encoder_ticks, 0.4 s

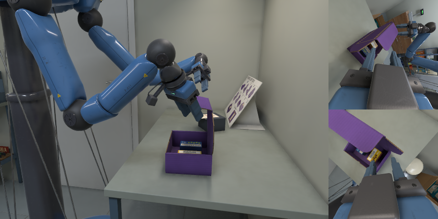R joints 11 15 116 31 -108 -37, 555 -198 230, 39 42 -82, 67 -74 -5, 45. L joints 11 34 78 69 -111 -21, 605 121 280, -3 -89 -45, -60 -34 72, 45. Torso joints 726. Base. Camera 527 -884 412, -9 97 -24, 100 9 0
2174,2224,3368,2398,817,1630,45,2175,2437,2940,2834,784,1812,45,726,0,0,2048

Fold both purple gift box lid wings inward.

2261,2344,3129,2549,832,1336,45,2153,2405,3049,2651,805,1574,45,726,0,0,2048
